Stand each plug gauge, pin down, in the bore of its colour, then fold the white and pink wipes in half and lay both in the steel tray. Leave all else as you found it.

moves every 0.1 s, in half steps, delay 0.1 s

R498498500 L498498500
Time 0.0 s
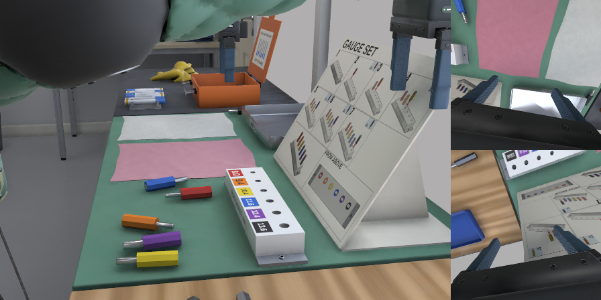C517 R565533416500600500492500600110e474496330 L502546534500600500492500600110e433508638

B497503500
B489509500
B478518500
B469526501
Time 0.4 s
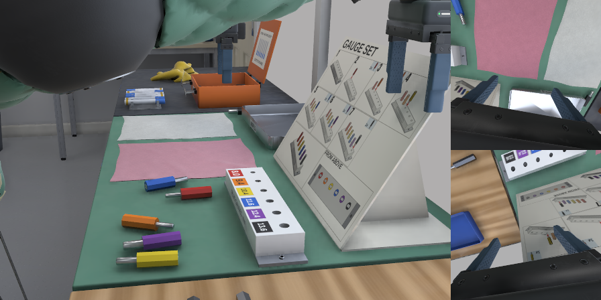C517 R561534419499600500492500600110e469496333 L498546537499600500492500600110e427508642

B461533501
R495492505 B456537501
B453540501
B454539501
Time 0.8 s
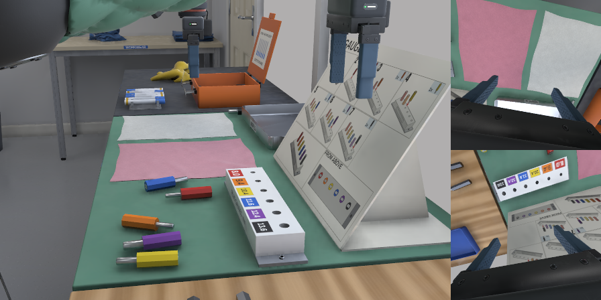C517 R540532435500600500491500600110e450496347 L477546552500600500491500600110e407508656

B458536501
B464530501
B472523501
B483514501
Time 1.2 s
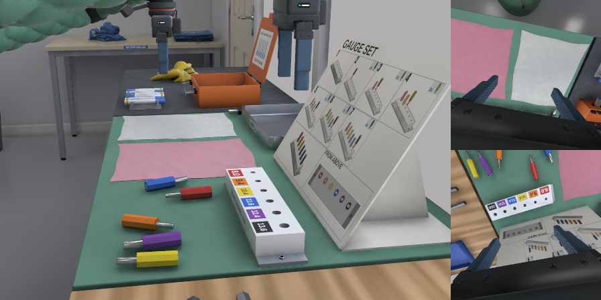C517 R524533447500600500491500600110e434496359 L460546564500600500491500600110e391508667

hold
hold
hold
hold
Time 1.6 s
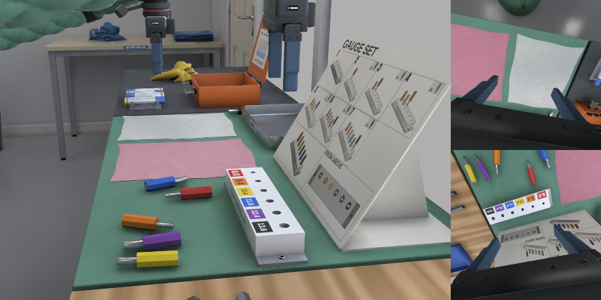C517 R523534448499600500491500600110e432497361 L460546565499600500491500600110e389508668

hold
hold
hold
L500498498
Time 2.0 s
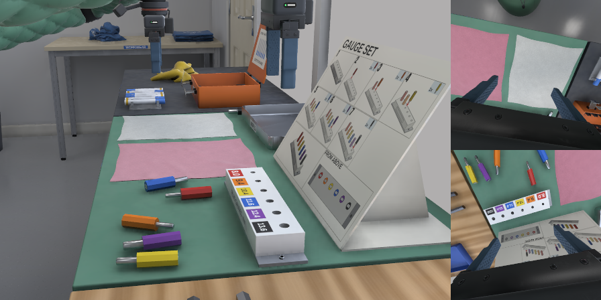C517 R522533448500600500491500600110e432496361 L458546565500600500491500600110e389508669

hold
hold
R489502502499500504500
R483512505499498508495
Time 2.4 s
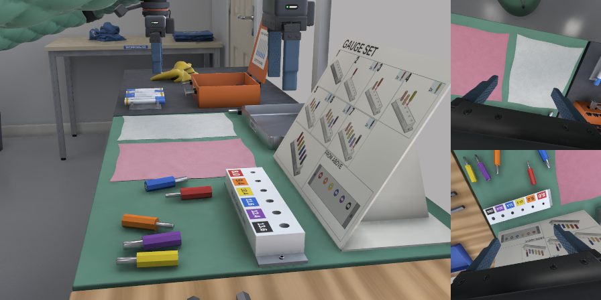C517 R522533448499600500491500600110e432496361 L459546565500600500491500600110e389508669

R472528511499496514500 L498498500
R461540513498496520478
R450554517497494528500
R441566522496494534475
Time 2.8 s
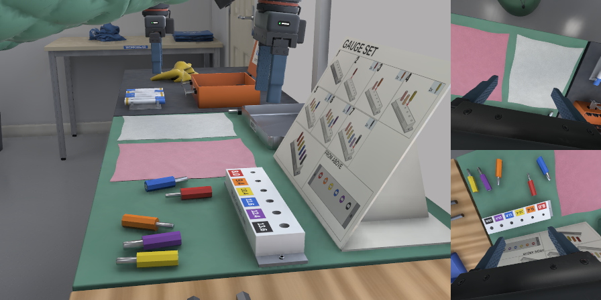C517 R514542451484599498488500599088e435500362 L459546565500600500491500600110e389508669

R439570523496494534500e528532527
R437572523496492534480
R437570523496492534500e527524531
R441572522494494533497e526516535
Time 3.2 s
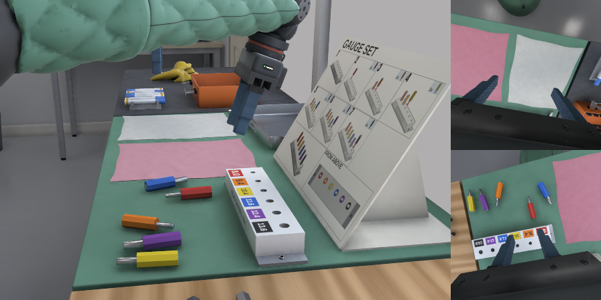C517 R501559456460591493482500598047e438506365 L459546565500600500491500600110e389508669

R450560517495494528500e524518533
R457554514496494524500e523528529
R470536509497496516500e518518524
R481524505498498510500e512504521
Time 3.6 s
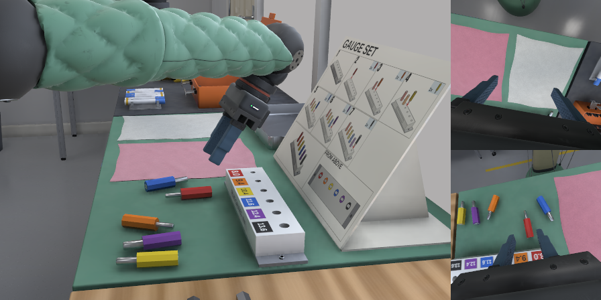C517 R493570460445583488478500598044e441508369 L459546565500600500491500600110e389508669

R490508500
hold
hold
R500498498
hold
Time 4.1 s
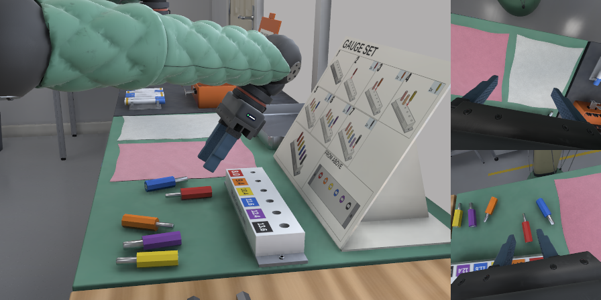C517 R491572460444582488478500598044e442508370 L459546565500600500491500600110e389508669

hold
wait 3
R496496497
hold
hold
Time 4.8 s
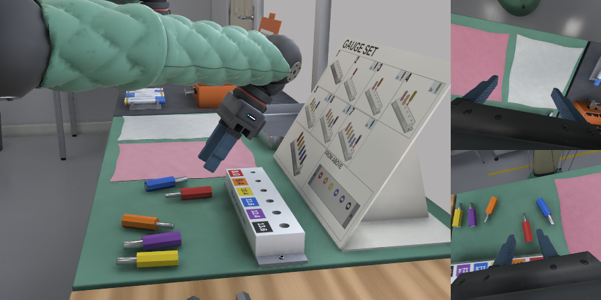C517 R491572460444582488478500598044e441508370 L459546565500600500491500600110e389508669

R498496500
hold
R496498499
R494508497
R491518496
R487536496
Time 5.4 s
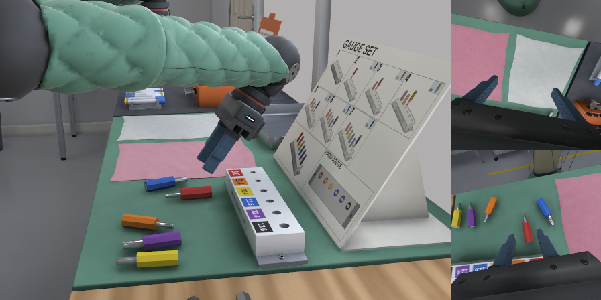C517 R491574459444582488478500598044e441509369 L459546565500600500491500600110e389508669

R481548494
R481548494500502500500e506526501
R484538497e507520505
R488524498e507514507
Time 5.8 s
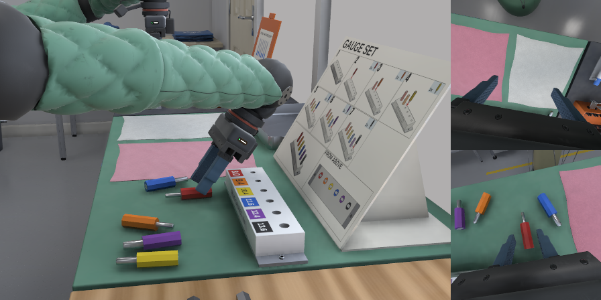C517 R487584459444582488479500598044e441513367 L459546565500600500491500600110e389508669

R492512499
R496504499
hold
hold
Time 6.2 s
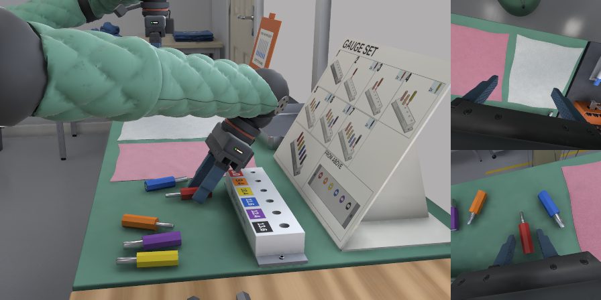C517 R486586459444582488479500598044e441513367 L459546565500600500491500600110e389508669

R498496500500500500460
R498496500500500500460
R498496500500500500460
R498496498500500500464
hold
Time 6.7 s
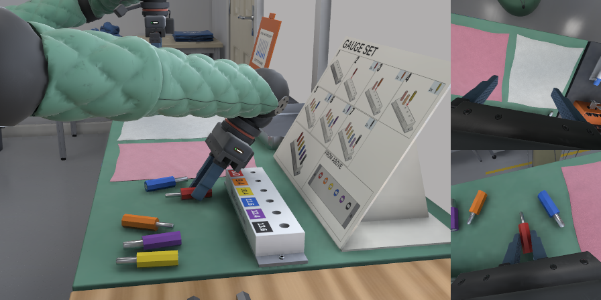C517 R486586459444582488479500598020e441513367 L459546565500600500491500600110e389508669

hold
R498498500
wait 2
R498490500
R498484500500500498500
R498476502501500492500
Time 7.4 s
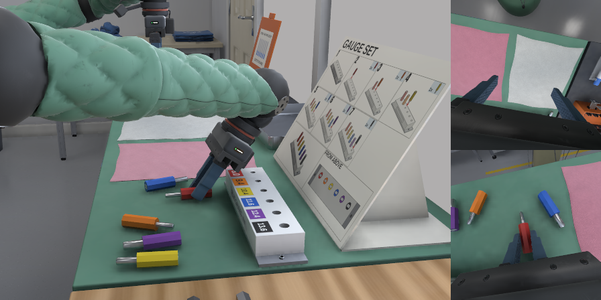C517 R486585459444582488479500598020e441513367 L459546565500600500491500600110e389508669

R498472502503500486500
R497470504506500481500
R499474506507502473500
R501476508508502467500
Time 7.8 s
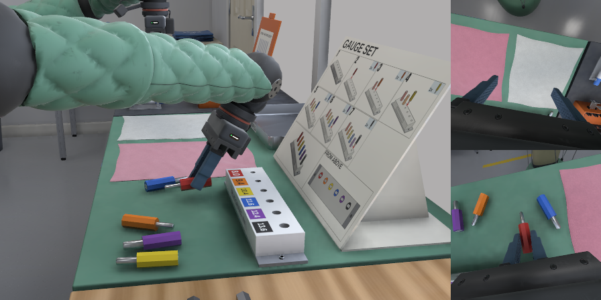C517 R486580460454588490479500598020e437509363 L459546565500600500491500600110e389508669

R502480511506502465500e485484483
R506482509506502465500e485486483
R510480510507502463500e483484483
R513482506509500463500
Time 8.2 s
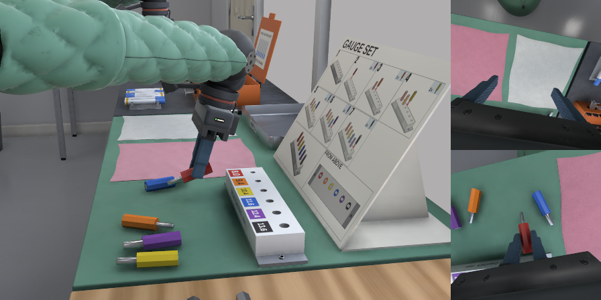C517 R488576462478598495481500598020e432505357 L459546565500600500491500600110e389508669

R513480506508500465500
R515480507506502465500
R519480508507502463500
R521480508507502463500
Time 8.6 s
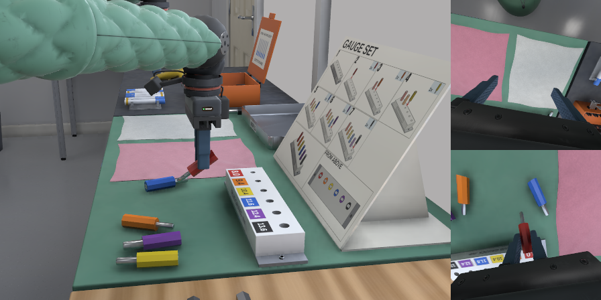C517 R491573464505600501482500598020e428504352 L459546565500600500491500600110e389508669

R521480506507502463500e490494490
R524480504507502463500e490500488
R524478504506502465500e494506491
R526480505506502465500e495506493
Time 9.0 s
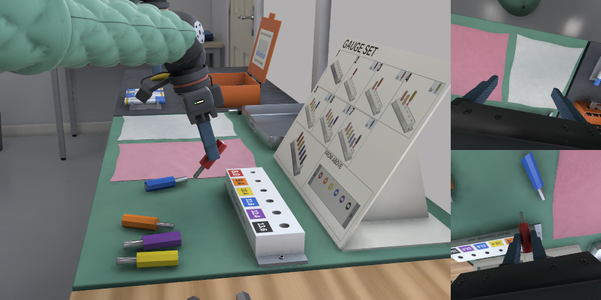C517 R497569465532594505483500599020e424503348 L459546565500600500491500600110e389508669

R528478505507502463500
R530478503505500462500
R532478504505500462500
R536478505507502463500
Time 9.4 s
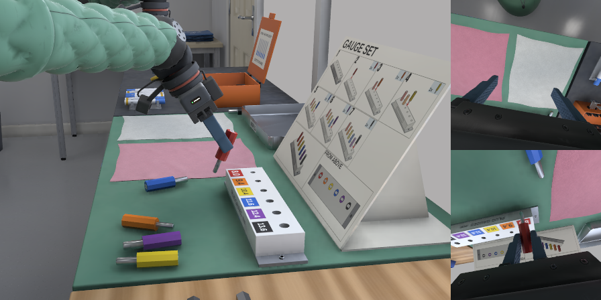C517 R503565466557582509484501599020e423504346 L459546565500600500491500600110e389508669

R536478503507502463500
R534484502506500467500
R528490501505500472500
R520498500504502478500
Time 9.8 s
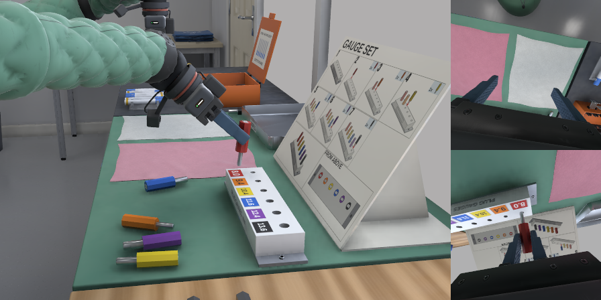C517 R511561467575565512485500599020e423509344 L459546565500600500491500600110e389508669

R512504500501502486500e511516506
R506508501499500492500e509508506
R502508500
hold
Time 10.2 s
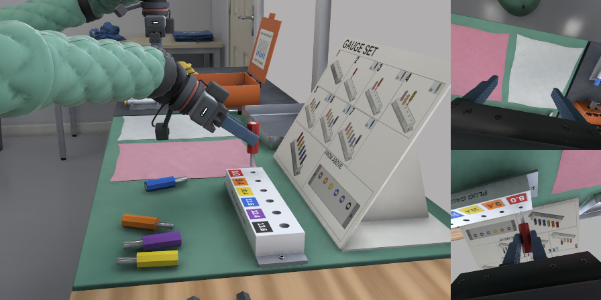C517 R514563467581557512485501599020e423510345 L459546565500600500491500600110e389508669

hold
hold
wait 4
R498498500
R498502502
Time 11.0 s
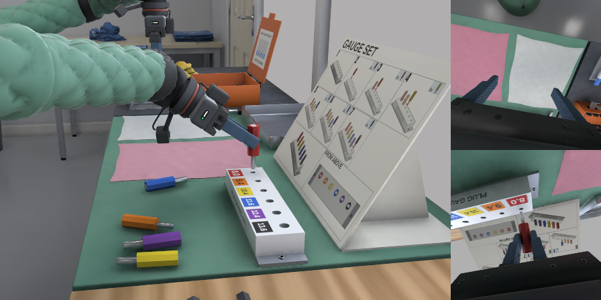C517 R514564467581557512485501599020e423511345 L459546565500600500491500600110e389508669

R498504502502498500500
R498506500
R498506500
R498506500
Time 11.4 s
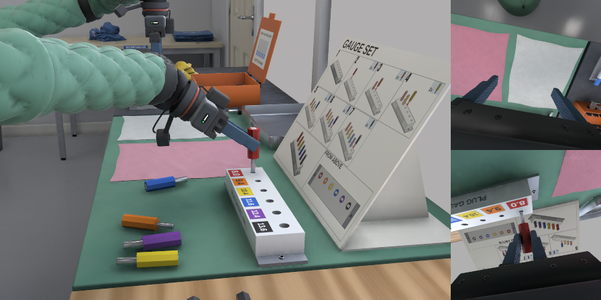C517 R514565467581557513484500599020e423512344 L459546565500600500491500600110e389508669

R498506500
R498508500
R498508500
R498508500
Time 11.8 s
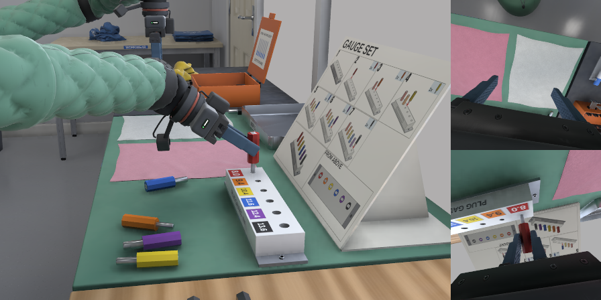C517 R514568467581557513484500599020e424513344 L459546565500600500491500600110e389508669

R498508500
R498508500
R498506500
R498506500
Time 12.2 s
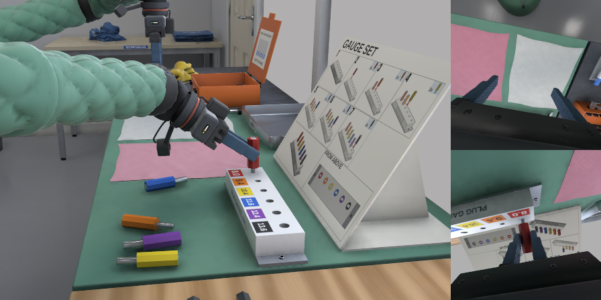C517 R514570467581557513484500599020e424514345 L459546565500600500491500600110e389508669

R498506500
R498506500
R498504500500500500510
R498502500500500500509
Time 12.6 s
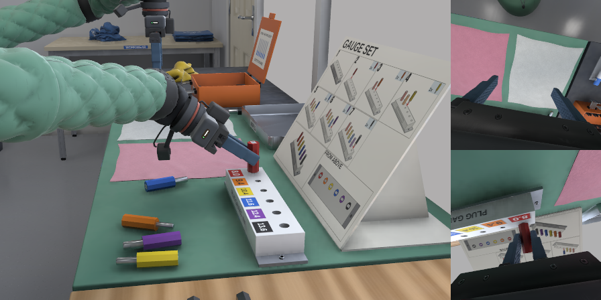C517 R514572467581557513484500599026e424515345 L459546565500600500491500600110e389508669

hold
hold
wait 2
R494490499
R490480498
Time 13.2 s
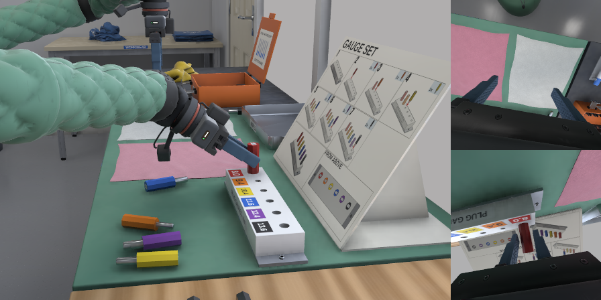C517 R514572467581557513484500599029e424515345 L459546565500600500491500600110e389508669

R483468495500502502500
R473462491e491480494
R459462482499506504500
R447468470499510508503
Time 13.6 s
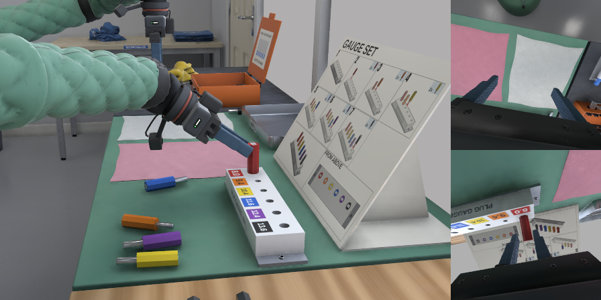C517 R508565465580559511487500599029e421511342 L459546565500600500491500600110e389508669

R433482455498514512500
R425496446499518514507
R418504438499522518500e463494467
R416510438499522518505e463496469
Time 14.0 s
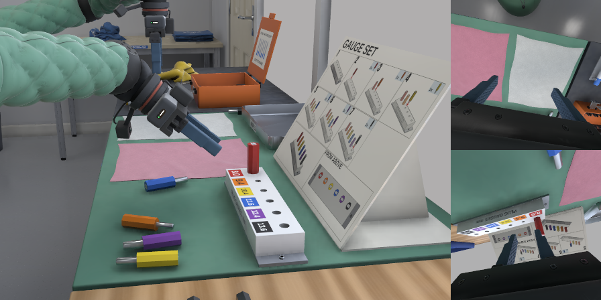C517 R493564454574567501499500600036e413510335 L459546565500600500491500600110e389508669

R416512438501522518500e459504466
R414516435501522518500
R414518435501522518500
R419518442503520519500
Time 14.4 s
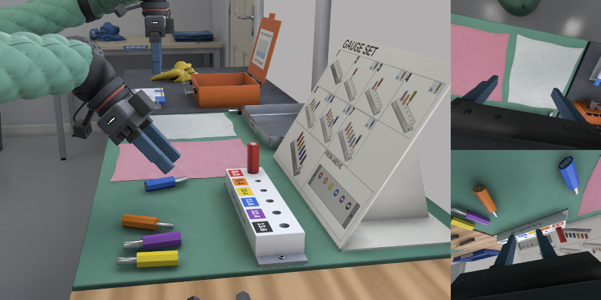C517 R475567440564576490515500599041e402511326 L459546565500600500491500600110e389508669

R430518451503518515500
R444516459502516513503e469510478
R466512473501510508500
R480508486499506506500
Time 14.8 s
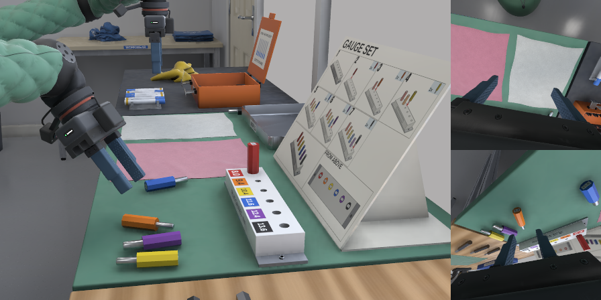C517 R463571432556581485525500597045e394514321 L459546565500600500491500600110e389508669

R489506494
R496500499
hold
hold
hold
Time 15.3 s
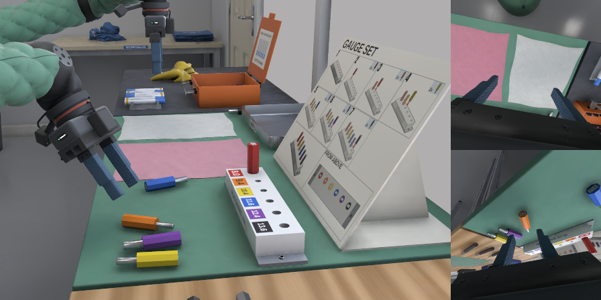C517 R462572431555582484527501596044e393515320 L459546565500600500491500600110e389508669

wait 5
R502506502
R506518501502500498500
R513534496
R517546495
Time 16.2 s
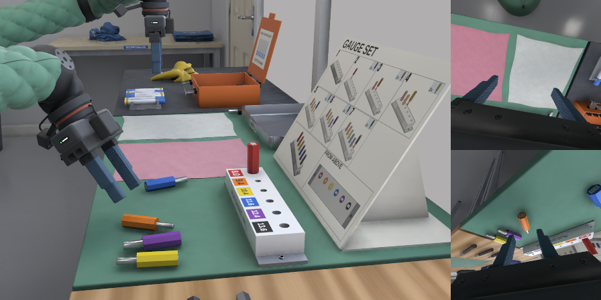C517 R463575431555582485527500596044e394517320 L459546565500600500491500600110e389508669

R517548495
R515540497
R509524498
R502510500e511500508
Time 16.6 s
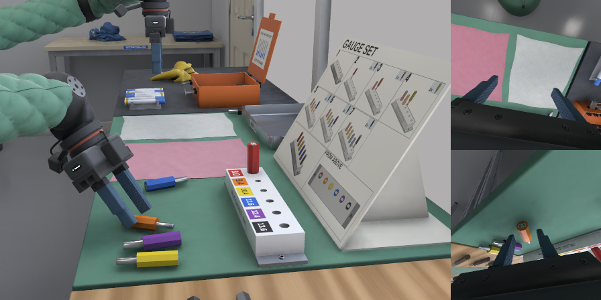C517 R467585430555582485527500596044e395520321 L459546565500600500491500600110e389508669

R500502502e509496506
hold
hold
R498498500500500500460
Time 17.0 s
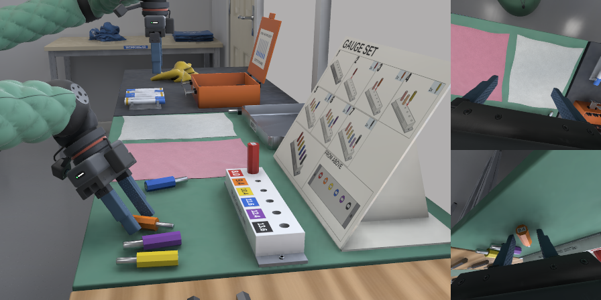C517 R468586430555582485526500596044e395520321 L459546565500600500491500600110e389508669

R498498500500500500460
R498496500500500500460
R498496500500500500460
R498496502500500498479
hold
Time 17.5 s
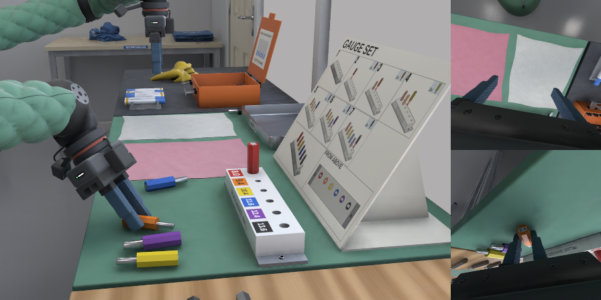C517 R468586429555582485526499596020e395520321 L459546565500600500491500600110e389508669

hold
hold
R498490500
R500484500500500502500
R504476503501502506500
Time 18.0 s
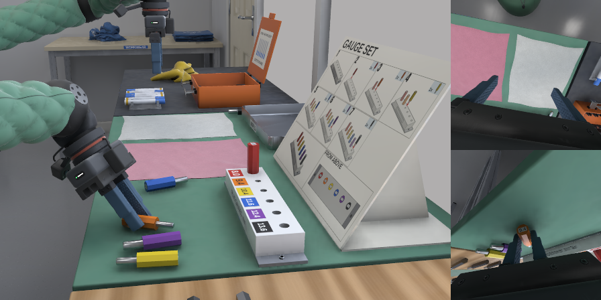C517 R468585429556582485526499596020e395519321 L459546565500600500491500600110e389508669

R509470508502504511500
R518466511505508517500
R524466513508510524500
R528468515511512528500
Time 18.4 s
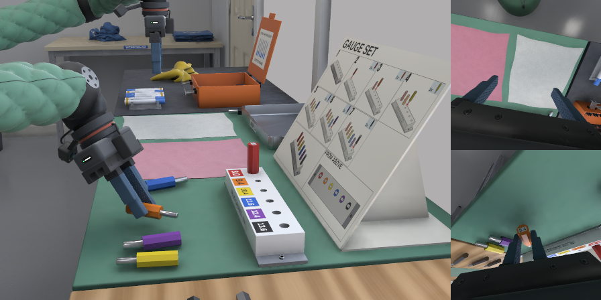C517 R471579431546588486531500595020e399515324 L459546565500600500491500600110e389508669

R529472518511514530500e543474532
R531474520513514531500e544478535
R531474520513514531500e543482534
R531476518515514531500
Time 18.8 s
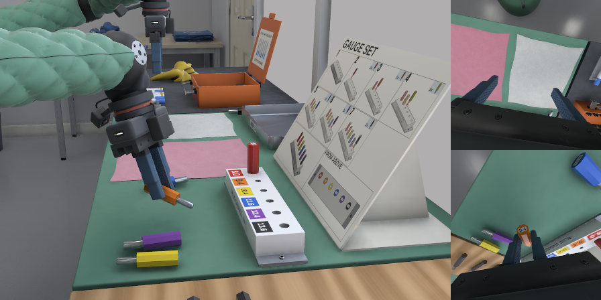C517 R478574435523597490540499592020e406510330 L459546565500600500491500600110e389508669

R531478520515512529500
R531478520515512529500
R533478522517514530500
R533480520517514528500
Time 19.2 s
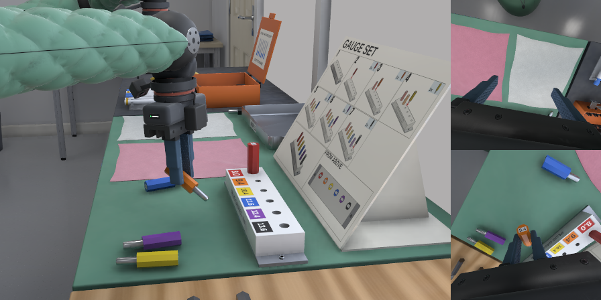C517 R485570439500600500549500587020e414510336 L459546565500600500491500600110e389508669

R533480522519514528500
R531482522519514528500
R531482522520514526500
R533482520520512526500e537512533
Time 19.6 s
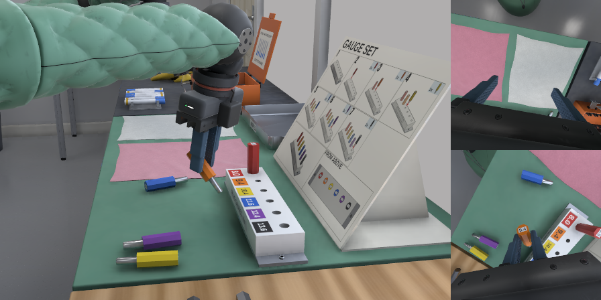C517 R492566444479597515558499581020e420512341 L459546565500600500491500600110e389508669

R533482520520512526500e538514535
R534482523522514526500e538520535
R534484523524514527500e538528535
R536484523524514525500e536528535
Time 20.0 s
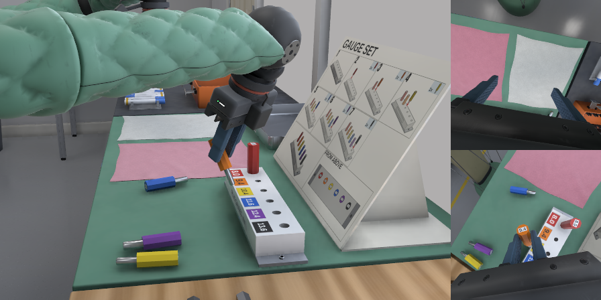C517 R500563448463587533566500575020e426515347 L459546565500600500491500600110e389508669

R534488523524514525500e533530532
R534486523524514523500
R535488521524514523500
R533494520523512520500
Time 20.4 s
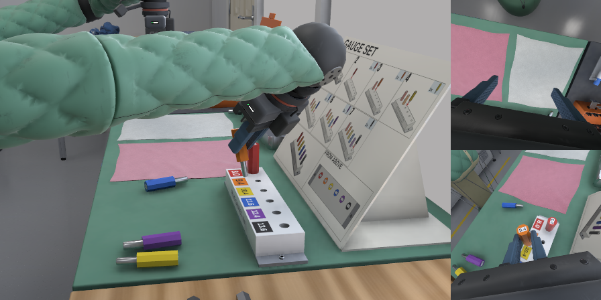C517 R508560453453572551573500568020e431521352 L459546565500600500491500600110e389508669

R527500517519510516500
R518506511514508511500
R511508508509506508500
R503508505
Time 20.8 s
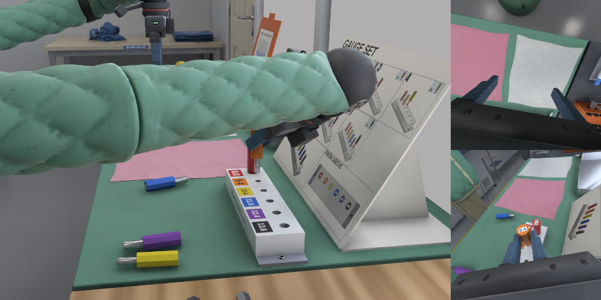C517 R514562456449559563578500563020e434526354 L459546565500600500491500600110e389508669

R500506502502500500500
R498502502
hold
hold
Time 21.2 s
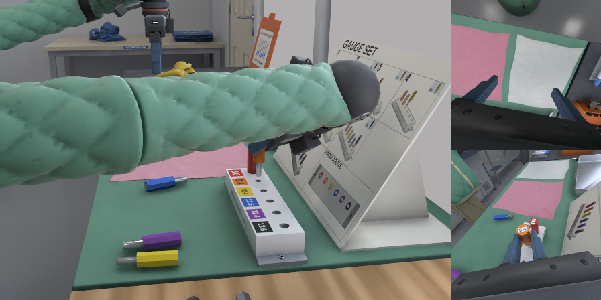C517 R515563457449558564578500562020e434527355 L459546565500600500491500600110e389508669

R498498500
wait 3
R498498502
R496502501
R496506501
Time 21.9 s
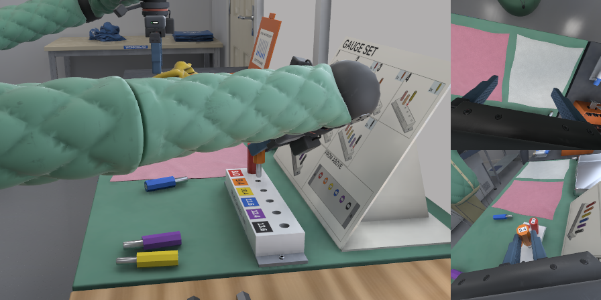C517 R514564457449558564578500562020e434528355 L459546565500600500491500600110e389508669

R498508500
R498508500
R498506500
R498506502
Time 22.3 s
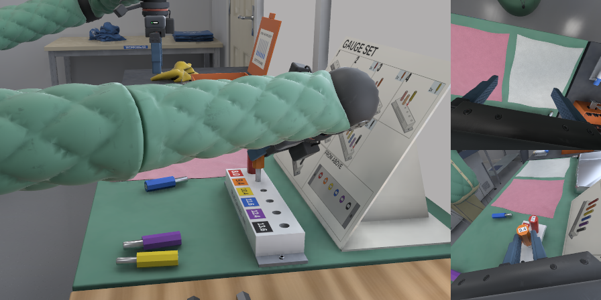C517 R514566457449558564578500562020e434529354 L459546565500600500491500600110e389508669

R498506502
R498506500e512506514
R498508500e511504516
R498508500
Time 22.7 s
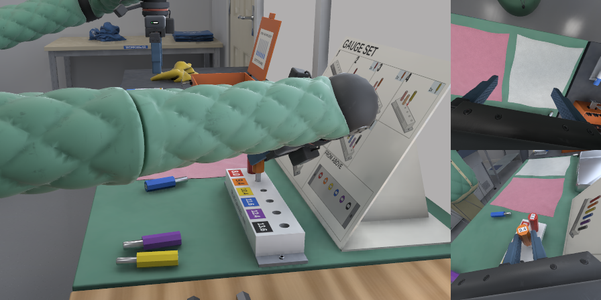C517 R514568457449558564578500562020e434529355 L459546565500600500491500600110e389508669

R498508500500500502500
R498502500
R496508499
R496508499
